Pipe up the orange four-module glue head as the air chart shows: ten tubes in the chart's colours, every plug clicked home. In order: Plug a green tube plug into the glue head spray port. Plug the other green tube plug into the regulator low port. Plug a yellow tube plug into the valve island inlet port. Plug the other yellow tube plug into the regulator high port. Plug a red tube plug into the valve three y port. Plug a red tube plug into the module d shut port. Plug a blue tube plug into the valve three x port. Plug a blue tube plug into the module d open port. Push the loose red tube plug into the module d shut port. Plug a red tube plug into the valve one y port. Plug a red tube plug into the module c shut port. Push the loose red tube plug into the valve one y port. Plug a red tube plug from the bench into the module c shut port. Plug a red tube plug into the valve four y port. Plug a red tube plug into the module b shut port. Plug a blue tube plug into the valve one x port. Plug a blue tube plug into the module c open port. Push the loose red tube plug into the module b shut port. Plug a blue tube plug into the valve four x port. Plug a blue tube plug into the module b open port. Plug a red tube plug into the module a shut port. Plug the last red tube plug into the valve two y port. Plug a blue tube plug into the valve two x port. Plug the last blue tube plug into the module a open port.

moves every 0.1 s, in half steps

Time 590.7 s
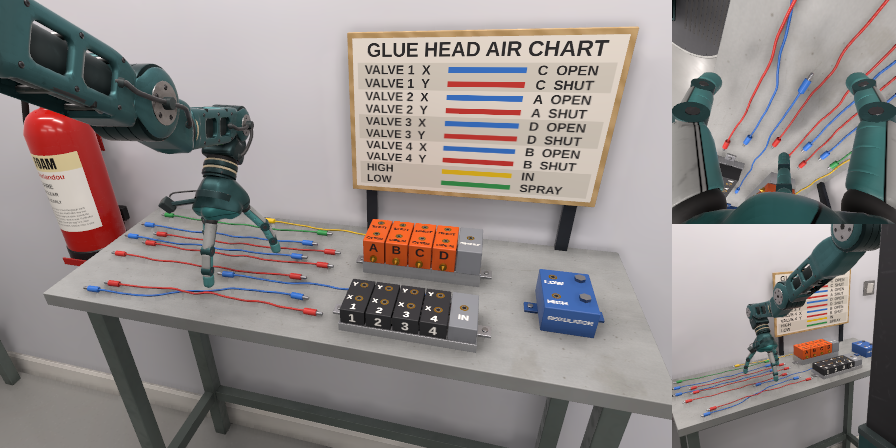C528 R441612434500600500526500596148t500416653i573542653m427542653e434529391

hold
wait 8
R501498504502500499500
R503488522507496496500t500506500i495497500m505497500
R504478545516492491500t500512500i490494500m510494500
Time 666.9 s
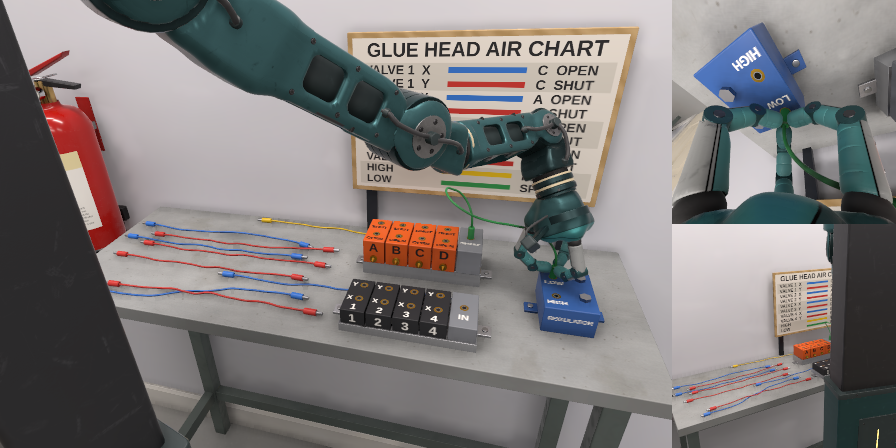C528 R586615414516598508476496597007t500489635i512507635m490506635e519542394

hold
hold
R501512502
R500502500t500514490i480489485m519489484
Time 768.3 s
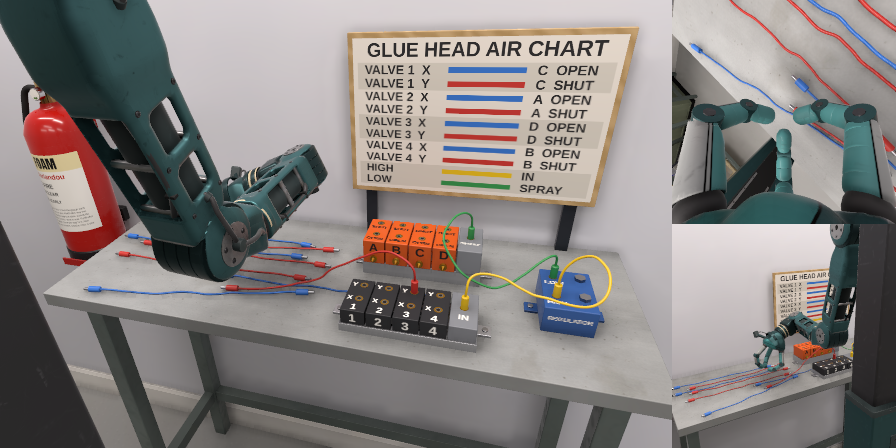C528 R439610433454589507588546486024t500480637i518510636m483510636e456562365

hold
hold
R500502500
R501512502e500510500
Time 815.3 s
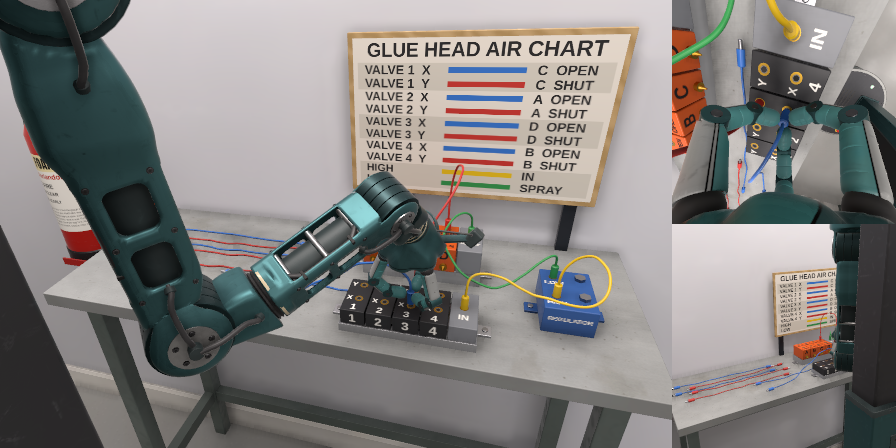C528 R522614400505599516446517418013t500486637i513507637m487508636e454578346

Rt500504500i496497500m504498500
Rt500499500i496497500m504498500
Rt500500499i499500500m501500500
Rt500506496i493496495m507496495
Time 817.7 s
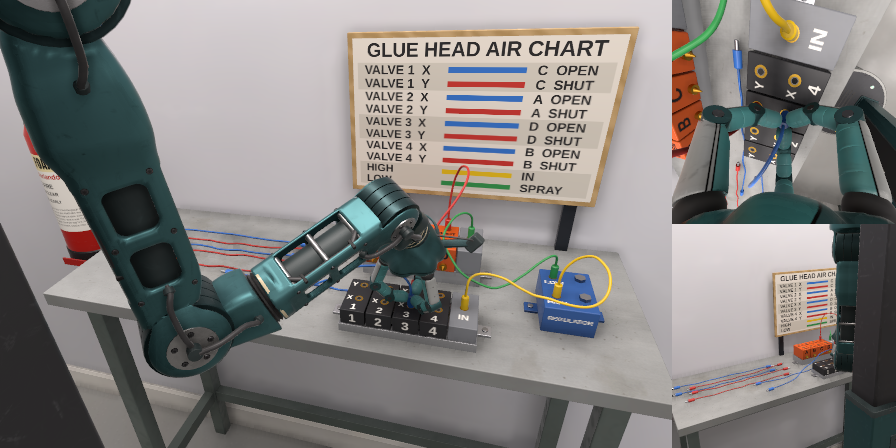C528 R522616399505599516446516418008t500488635i510506636m488507636e453578345

Rt500498500i502501500m498501500
Rt500498500i502501500m498501500
Rt500494500i506503500m495503500
Rt500492501i506504500m495503500
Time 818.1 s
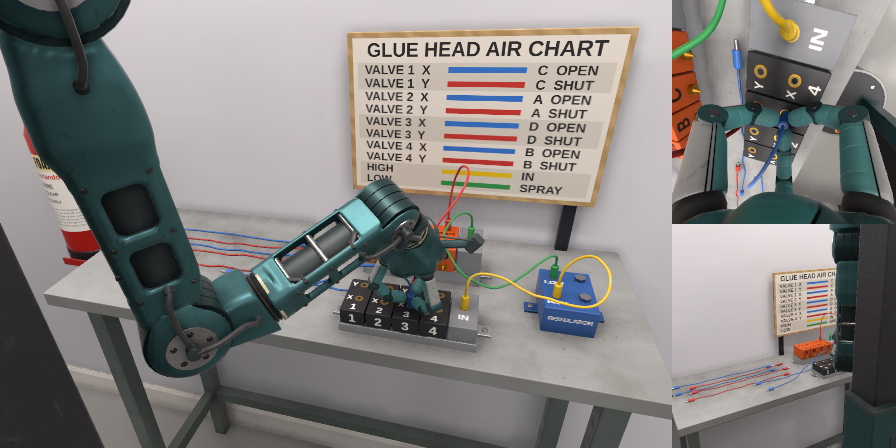C528 R522616399505599516446516418017t500483635i514508635m485509636e453578345

Rt500494501i505503501
Ri503502501
R500498500t500498500i502501500m498501500
R500490500t500493500i507504500m494504500
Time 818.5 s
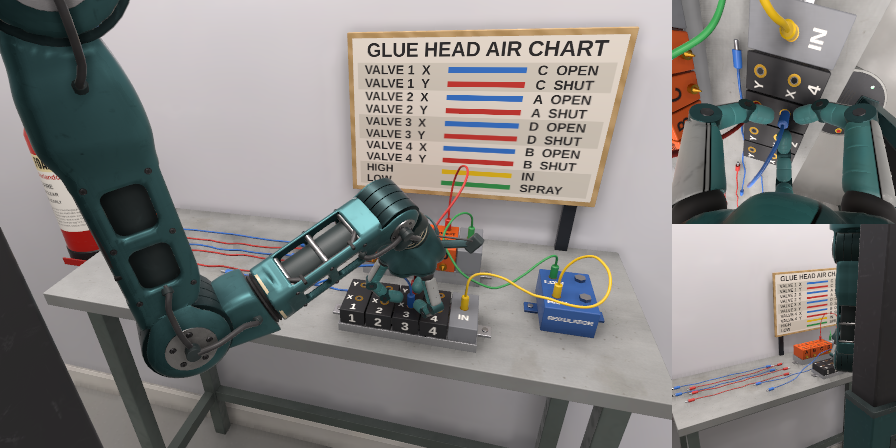C528 R522616399505599516446516418026t500478636i518511636m482511636e453578345

R500480500t500488501i511506502m489506502
R500464500t500486507i515509510m485508510
R500450500t500486512i513508512m488507511
R500434500t500491510m491505509
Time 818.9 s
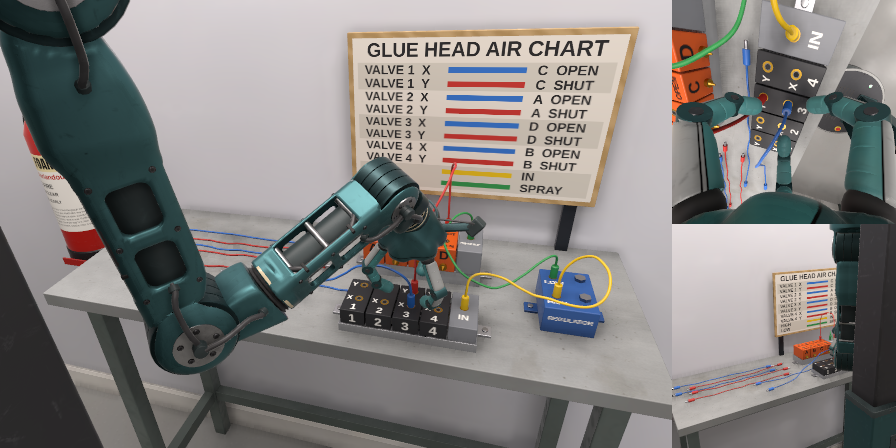C528 R522607399505598517446517418061t500462645i534520646m467519646e455578346

R501428502m496502504
R501426502t500498502
R501424502t500499501m500500501
R500424500t500500499
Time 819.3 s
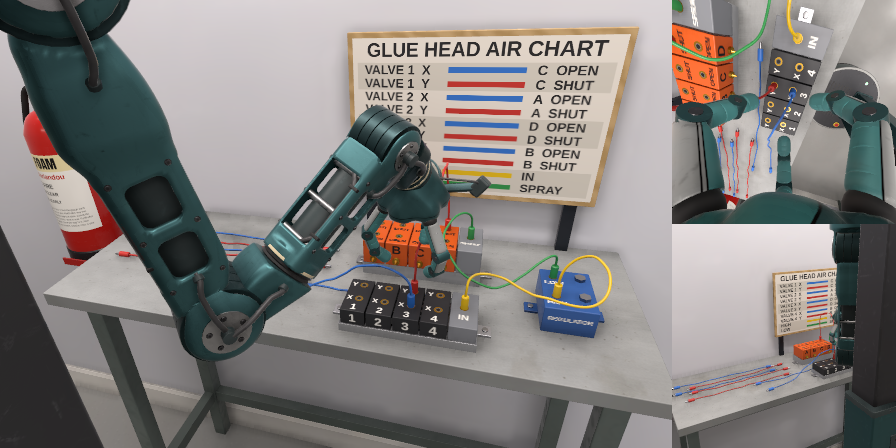C528 R522594400506598517446517418066t500459649i536521648m464521648e461577350

R498430501500496500500t500500499
R486454504502484499500
R469480509502470499500
R446494516504450498500
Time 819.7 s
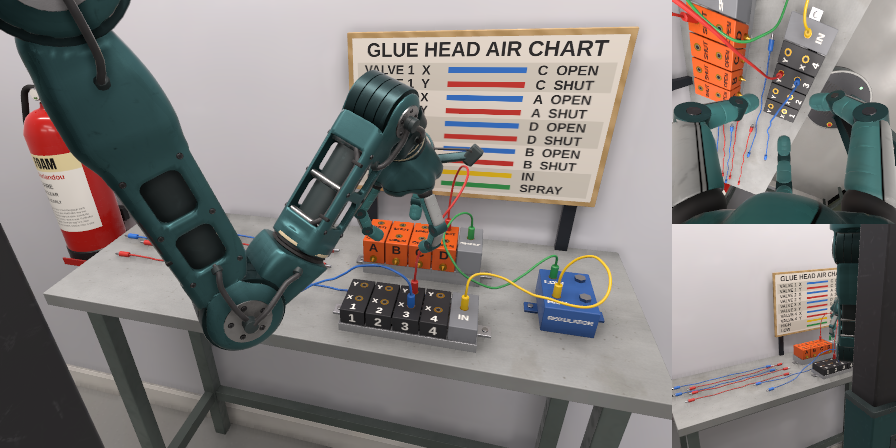C528 R518583401504598518459518411066t500459648i536521648m464521649e466576352

R428498524507434495500t500502497i497498496m502499496
R412502528508426494500t500506493i492496489m507496489
R401506533509424496500t500513489i490494489m510494489
R395510535507424497500i490494492m510494492
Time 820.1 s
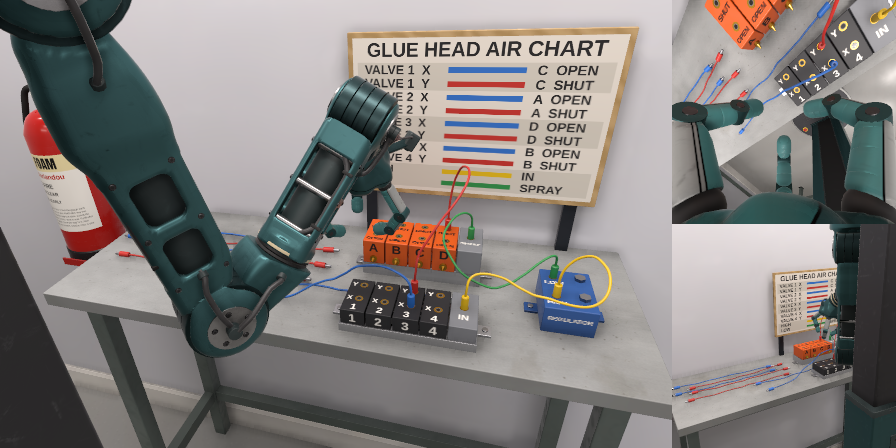C528 R499584407497597524510524403047t500468640i527516638m472516639e462577351

R394512536508426499500i491495497m509495497
R394518536511428500500i495497499
R392524537511428500500t500502499i495497499m505497499
R394532536510430502500t500503500i496498500m504498500
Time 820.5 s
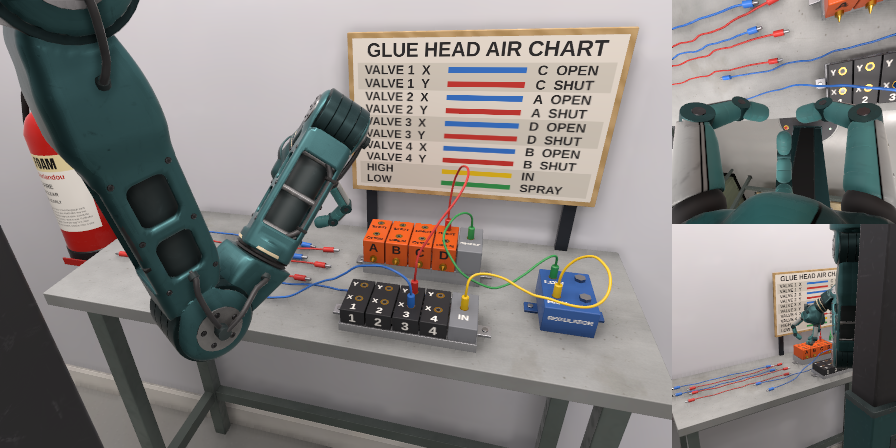C528 R477588414486596525557529423032t500473636i520512636m480512637e457577350

R397538534509430505500t500506500m503498500
R401548533509432507500t500503499i498499499m502499499
R407558532509432507500t500508496i491495494m510494494
R417572528506436510500t500503500i499500500m501500500
